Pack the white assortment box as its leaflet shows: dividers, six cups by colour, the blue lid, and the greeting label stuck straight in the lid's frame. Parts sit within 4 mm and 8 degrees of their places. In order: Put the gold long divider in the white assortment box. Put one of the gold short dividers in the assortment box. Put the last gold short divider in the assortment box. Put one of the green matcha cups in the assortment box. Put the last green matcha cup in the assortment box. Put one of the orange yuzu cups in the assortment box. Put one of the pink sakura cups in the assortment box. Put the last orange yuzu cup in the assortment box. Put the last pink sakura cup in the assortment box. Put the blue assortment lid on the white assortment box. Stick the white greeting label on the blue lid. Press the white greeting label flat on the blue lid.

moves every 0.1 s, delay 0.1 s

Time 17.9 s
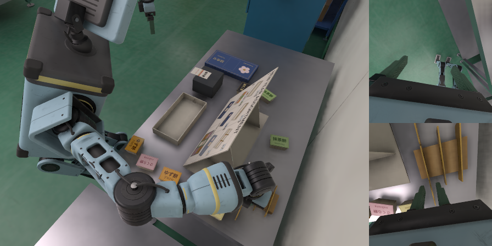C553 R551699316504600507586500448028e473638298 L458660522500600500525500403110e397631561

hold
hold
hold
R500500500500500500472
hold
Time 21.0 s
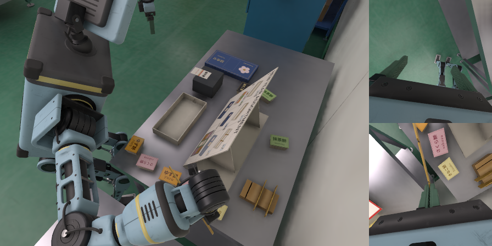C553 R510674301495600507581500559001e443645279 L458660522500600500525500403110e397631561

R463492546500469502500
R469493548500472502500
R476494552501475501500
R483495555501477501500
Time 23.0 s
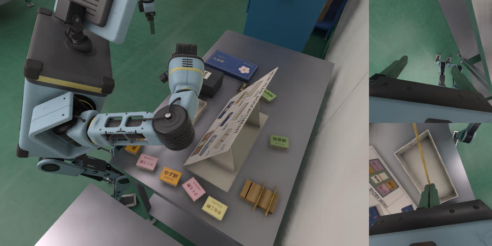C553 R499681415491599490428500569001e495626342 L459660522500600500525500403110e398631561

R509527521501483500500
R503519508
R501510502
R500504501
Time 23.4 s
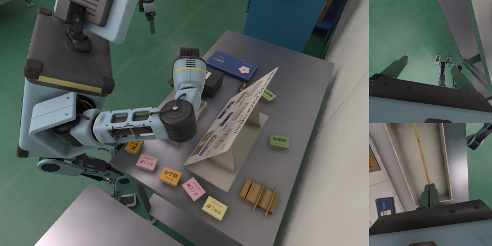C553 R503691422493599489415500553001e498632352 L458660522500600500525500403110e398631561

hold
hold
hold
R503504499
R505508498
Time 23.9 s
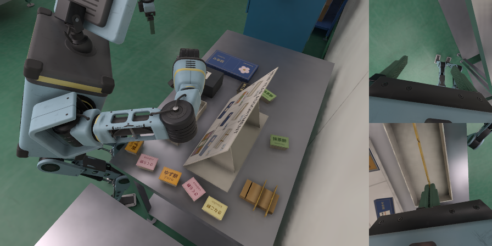C553 R503691423493599489415500553001e498633352 L458660522500600500525500403110e397631561

R505510499
R503510501
R501508502501500499500
R501506501503500498500
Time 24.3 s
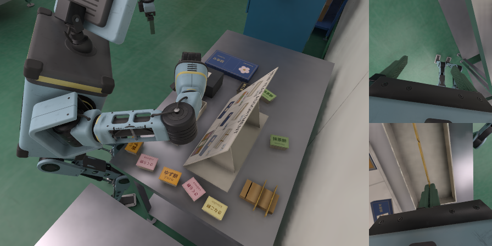C553 R504696422493599490415500553001e498635352 L458660522500600500525500403110e397631561

R500505500503500498500
R500506499502500499500
R500507500501500499500
R500508500
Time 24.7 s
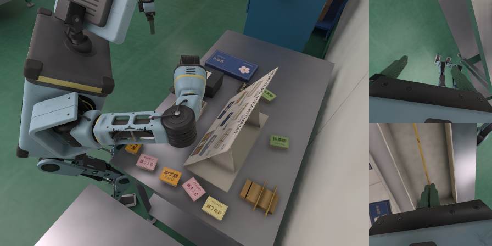C553 R505698422496600493415500553001e498636350 L458660522500600500525500403110e397631561

R500509500
R500508500
R500507500
R500507500
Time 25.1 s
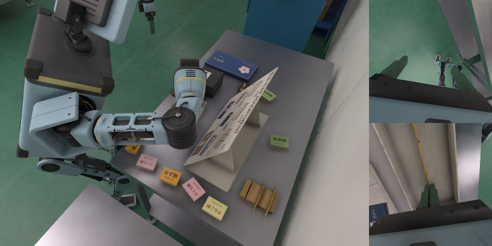C553 R505702422496600493415500553001e498638350 L458660522500600500525500403110e397631561

R500506500
R500503500500500500519
R500501500
hold
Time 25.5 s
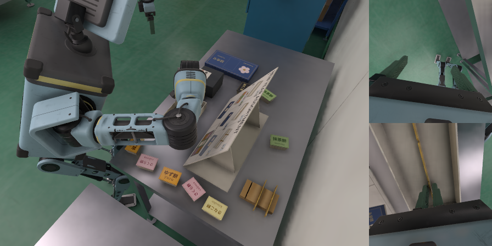C553 R505704422496600493415500553018e498639350 L458660522500600500525500403110e397631561

hold
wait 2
R500490500
R500479499500500500508
R499467492e497481490
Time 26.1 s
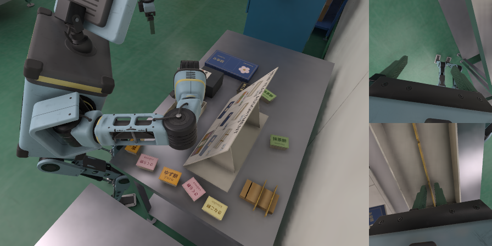C553 R505702422496600493415500553020e498639350 L459660522500600500525500403110e397631561

R497461483501500500500e494478481
R495461469502500499500e490478465
R493467456502499499500
R492468449502499498500
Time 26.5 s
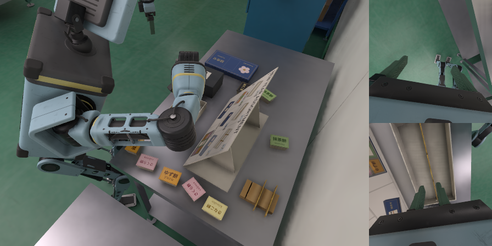C553 R503687415497600495415500553028e496630342 L458661522500600500525500403110e397631561

R492470448502500498500
R493471448502500499500
R494474448502500499500
R496480446502500499500
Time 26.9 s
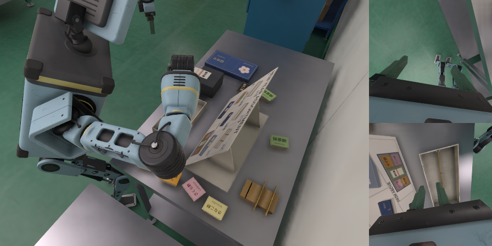C553 R500674394499600499415500552028e487627319 L458660522500600500525500403110e397631561

R498485445502500498500e464505452
R501491443503500498500
R503497442503500498500
R505503441503500498500
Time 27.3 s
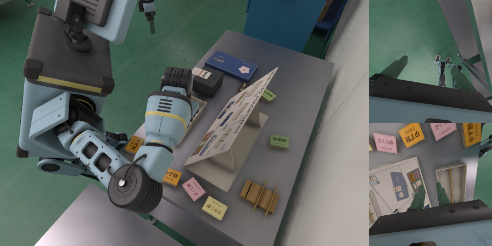C553 R499667370502600504415500552028e472630298 L458660522500600500525500403110e397631561

R506504441503500498500
R506505441503500497500
R506505441504500497500
R507505442504499498500
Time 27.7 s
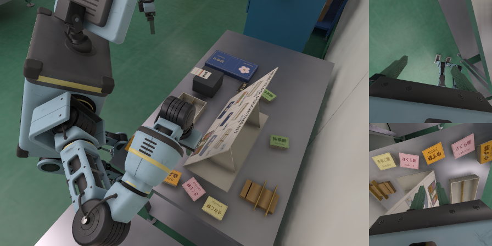C553 R501668345506599509415500552028e453640283 L458660522500600500525500403110e397631561

R510505443503499498500
R517507447502500498500
R525507452502500498500
R535508460
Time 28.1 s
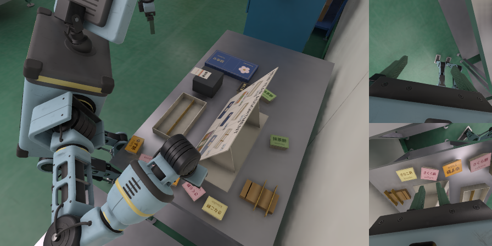C553 R505671321509598515414500551028e438646278 L458660522500600500525500403110e397631561

R543510467500500499500
R549512477
R551514487500500499500
R552518501e539490518 Le499500500
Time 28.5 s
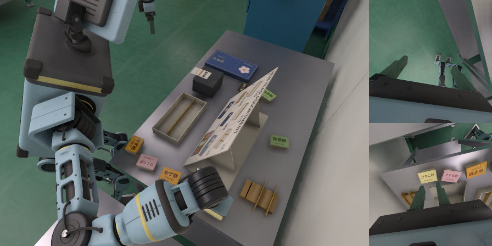C553 R522675306510598517414500551028e445644280 L458660522500600500525500403110e397631561

R552520512e542489523
R553520520
R552523525500500500500
R550523527
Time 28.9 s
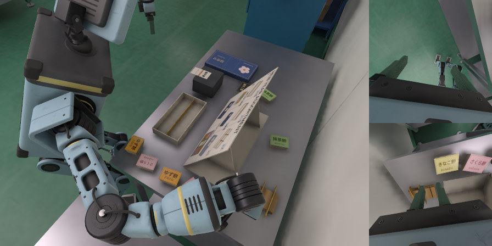C553 R543683308510598517414500551028e463641289 L458660522500600500525500403110e397631561

R546522525
R535516520
R523510514
R511504508
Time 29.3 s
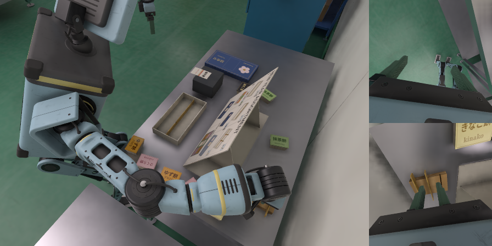C553 R562692317509598518414499551028e480642305 L459660522500600500525500403110e397631561

hold
R501500501
hold
hold
hold
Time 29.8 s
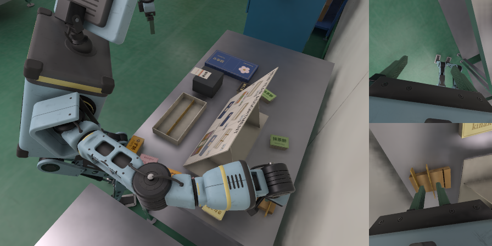C553 R565693319510598517414500551028e482642308 L458660522500600500525500403110e397631561

hold
R500505500
R499510500
R499516499500501500500
R499518499
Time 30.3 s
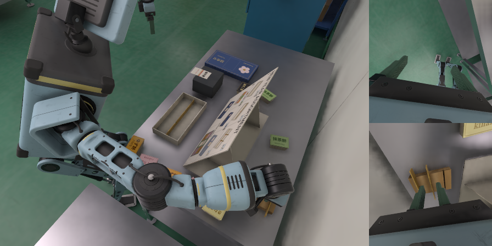C553 R565695319510598517414500551028e482643307 L458660522500600500525500403110e397631561

R499515500
R500509501
R500504501
hold
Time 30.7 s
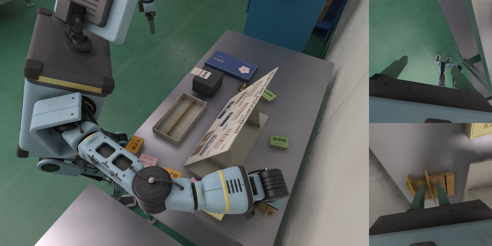C553 R564701319510598517415500552028e482646307 L458660522500600500525500403110e397631561

hold
R500500499500500500472
hold
hold
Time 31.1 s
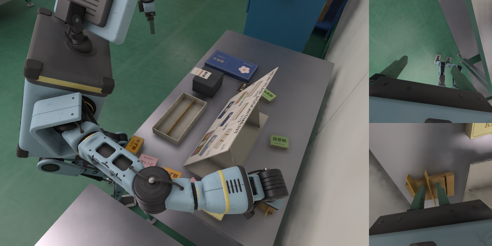C553 R564702319510598517415500552022e482646307 L458660522500600500525500403110e397631561

hold
hold
hold
R500496500
R500489500
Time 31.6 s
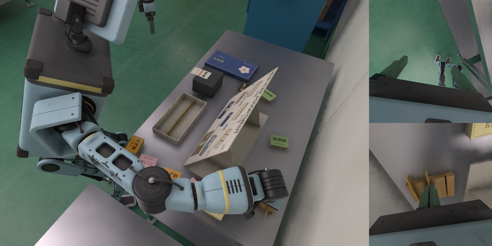C553 R564702319510598517415500552002e481646307 L458660522500600500525500403110e397631561

R500476500
R496466498
R484468490500499500500
R470477481500498500500e473490471 Le500500500
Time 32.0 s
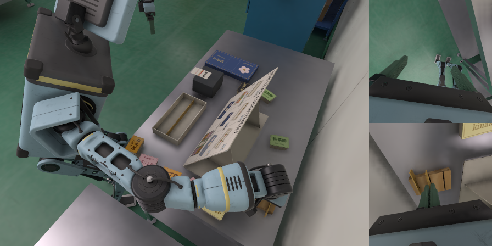C553 R564692318511598517415500552002e481642306 L459660522500600500525500403110e397631561

R458487473500498501500
R451492471500497501500
R449495475500495500500
R448496482500493500500
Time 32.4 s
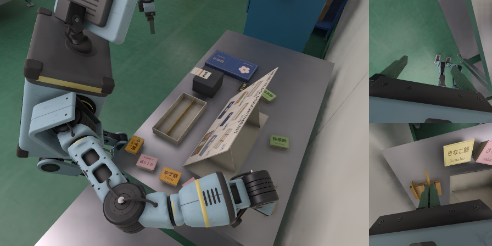C553 R547685308510598517413500549002e466641292 L458660522500600500525500403110e397631561

R447496492499490501500
R447495502499487501500
R446495513499484501500
R446495521499482501500
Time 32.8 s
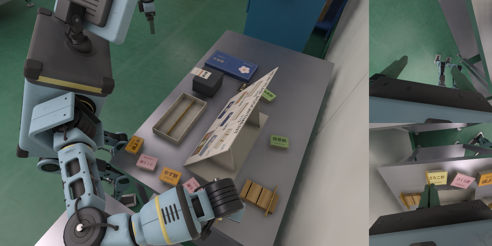C553 R525684305508598517407501537002e447645280 L458660522500600500525500403110e397631561

R449495528499480502500
R454495534499479502500
R461496541499478501500
R468496547499478501500
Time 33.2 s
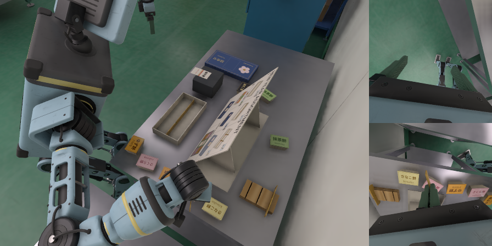C553 R504681316502599517400501509002e435648277 L458660522500600500525500403110e397631561

R476496553499477501500
R483497557500477501500
R490500559500477501500
R494503559499478500500e545485519 Le499500500
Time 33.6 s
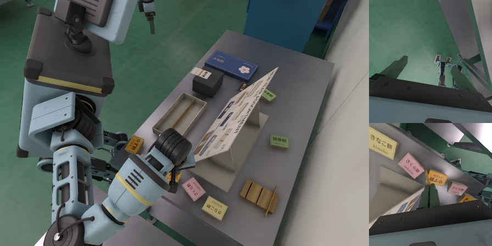C553 R493679337497599515403500476002e441646278 L458660522500600500525500403110e397631561

R499505560499479500500e549482524
R503506560500479500500e550483529
R505509560500479500500e552487537
R506510559500479499500e549487542
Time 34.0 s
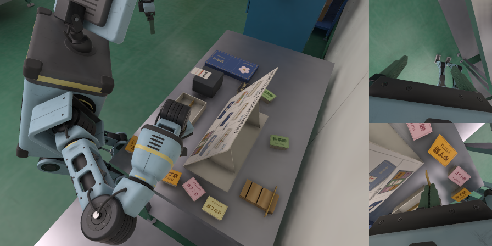C553 R492681362492599511415500447002e462639289 L458660522500600500525500403110e397631561

R506509559500479499500
R506509558500480499500
R505510553500482499500
R504511544500485500500
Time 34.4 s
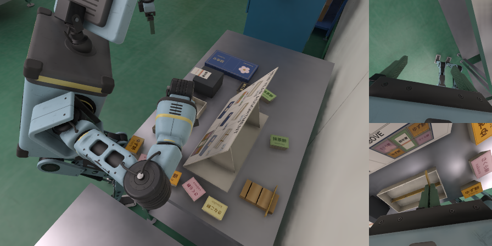C553 R495685387490599507435499424002e482635308 L458660522500600500525500403110e398631561

R503511527501491500500
R501511510
R500507501
hold
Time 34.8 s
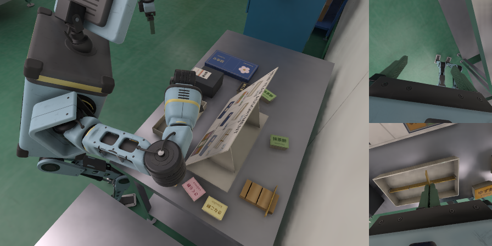C553 R496690400490599506447500415002e489636320 L459660522500600500525500403110e397631561

hold
hold
hold
hold
